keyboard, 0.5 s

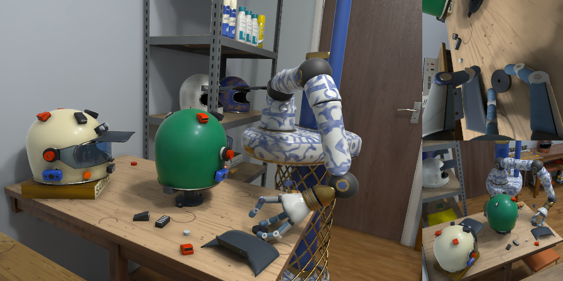R 160 405 776, -78 59 21, 57 81 -15, 52, tips 0 -33 146, 31 15 147, -31 15 146. Base. Camera 429, 1 21 98, 100 -5 0

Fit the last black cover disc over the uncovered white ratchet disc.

> x23 thumb 0 5 -1 index -9 -5 -3 middle 8 -5 -2
